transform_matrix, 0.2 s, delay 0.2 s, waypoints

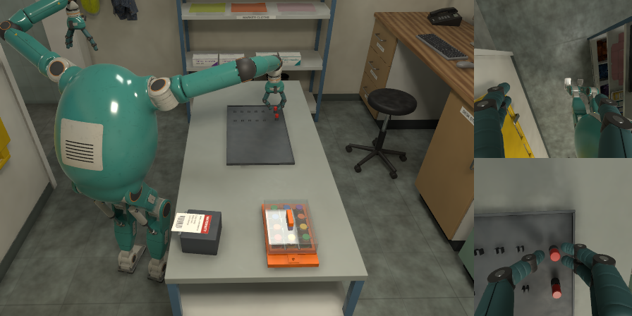R 450 -613 892, 10 -5 -99, 29 -95 8, 25, tips 0 -22 145, 12 20 147, -12 20 147. L 376 355 1126, 0 0 -100, 0 -100 0, 126, tips 0 75 145, 12 -74 147, -12 -74 147. Base. Camera -1116 -860 1772, 77 22 -61, 27 -96 0
right matrix: 0.952 0.288 0.102 0.450 0.294 -0.954 -0.054 -0.613 0.082 0.082 -0.993 0.892; gripper: 0.025; thumb: 0.000 -0.022 0.145; index: 0.012 0.020 0.147; middle: -0.012 0.020 0.147
left matrix: 1.000 0.002 0.000 0.376 0.002 -1.000 -0.001 0.355 0.000 0.001 -1.000 1.126; gripper: 0.126; thumb: 0.000 0.075 0.145; index: 0.012 -0.074 0.147; middle: -0.012 -0.074 0.147
base: 0.000 0.000 0.000

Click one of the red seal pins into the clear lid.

right matrix: 0.955 0.281 0.094 0.450 0.287 -0.956 -0.057 -0.613 0.074 0.082 -0.994 0.893; gripper: 0.010; thumb: 0.000 -0.014 0.145; index: 0.012 0.012 0.147; middle: -0.012 0.012 0.147
